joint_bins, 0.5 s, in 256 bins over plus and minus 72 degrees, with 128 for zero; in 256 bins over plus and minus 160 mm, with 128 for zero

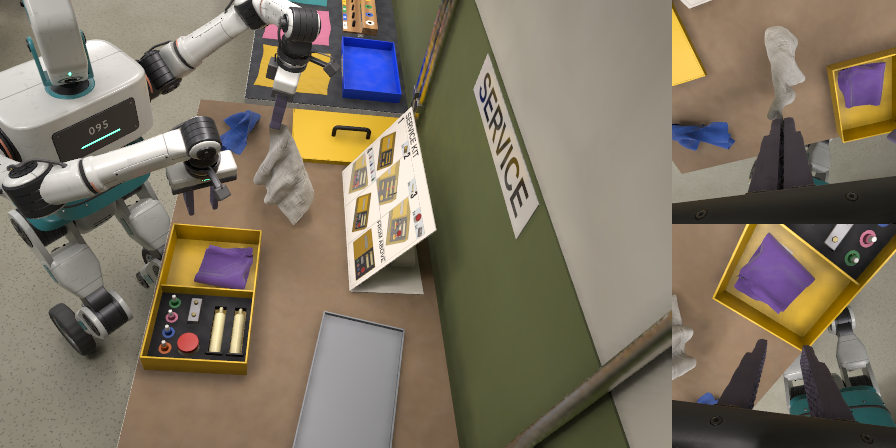R joints 113 0 -86 57 -59 106 -92, 440 47 222, -21 11 -97, -40 -91 -1, 41. L joints 142 40 -117 73 -47 115 67, 425 285 317, -13 -8 -99, 56 -83 -1, 2. Torso joints 239. Base. Camera 1078 -420 1131, -34 54 -77, 75 65 13

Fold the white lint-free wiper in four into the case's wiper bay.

127 132 129 128 135 126 146 81 159 121 91 134 150 128 87 0 128 128 128 128
